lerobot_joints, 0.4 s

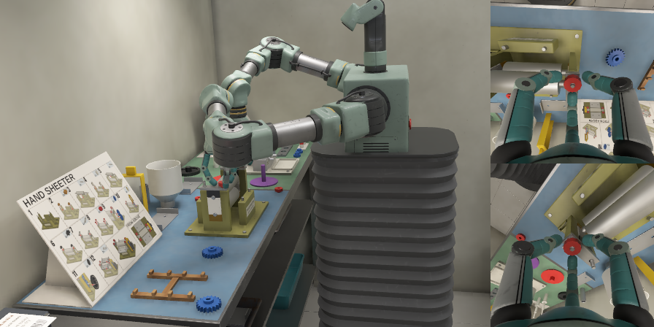R joints 112 13 -111 102 -96 84 -139, 452 -9 167, 0 0 -100, 96 29 0, 36, tips 0 -26 147, 22 14 147, -23 13 147. L joints 85 42 -74 114 -135 129 147, 451 191 167, 0 0 -100, -53 85 0, 37, tips 0 26 147, 23 -13 147, -23 -13 147. Torso joints 388. Base. Camera -42 1666 669, 26 -92 -28, -96 -26 -7
{"right_j1.pos": 111.7, "right_j2.pos": 12.6, "right_j3.pos": -110.9, "right_j4.pos": 101.7, "right_j5.pos": -96.1, "right_j6.pos": 84.4, "right_j7.pos": -139.1, "right_grip.pos": 26, "right_thumb_x.pos": 0.0, "right_thumb_y.pos": -26.3, "right_thumb_z.pos": 146.6, "right_index_x.pos": 22.5, "right_index_y.pos": 13.5, "right_index_z.pos": 146.9, "right_middle_x.pos": -22.5, "right_middle_y.pos": 13.4, "right_middle_z.pos": 146.6, "left_j1.pos": 84.9, "left_j2.pos": 41.6, "left_j3.pos": -74.4, "left_j4.pos": 113.6, "left_j5.pos": -134.9, "left_j6.pos": 128.6, "left_j7.pos": 147.5, "left_grip.pos": 26, "left_thumb_x.pos": 0.0, "left_thumb_y.pos": 26.1, "left_thumb_z.pos": 146.6, "left_index_x.pos": 23.1, "left_index_y.pos": -13.4, "left_index_z.pos": 146.8, "left_middle_x.pos": -22.8, "left_middle_y.pos": -13.0, "left_middle_z.pos": 146.6, "t1.pos": 388.3, "forward.pos": 0.0, "left.pos": 0.0, "turn_left.pos": 0.0}

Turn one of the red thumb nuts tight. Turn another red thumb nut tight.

{"right_j1.pos": 111.6, "right_j2.pos": 12.8, "right_j3.pos": -110.9, "right_j4.pos": 101.9, "right_j5.pos": -96.2, "right_j6.pos": 84.3, "right_j7.pos": -139.0, "right_grip.pos": 18, "right_thumb_x.pos": 0.0, "right_thumb_y.pos": -21.3, "right_thumb_z.pos": 146.6, "right_index_x.pos": 17.5, "right_index_y.pos": 10.5, "right_index_z.pos": 146.9, "right_middle_x.pos": -18.5, "right_middle_y.pos": 10.4, "right_middle_z.pos": 146.6, "left_j1.pos": 85.0, "left_j2.pos": 41.7, "left_j3.pos": -74.5, "left_j4.pos": 113.5, "left_j5.pos": -134.8, "left_j6.pos": 128.5, "left_j7.pos": 147.2, "left_grip.pos": 19, "left_thumb_x.pos": 0.0, "left_thumb_y.pos": 21.1, "left_thumb_z.pos": 146.6, "left_index_x.pos": 18.1, "left_index_y.pos": -10.4, "left_index_z.pos": 146.8, "left_middle_x.pos": -18.8, "left_middle_y.pos": -11.0, "left_middle_z.pos": 146.6, "t1.pos": 388.3, "forward.pos": -0.1, "left.pos": -0.2, "turn_left.pos": 0.0}
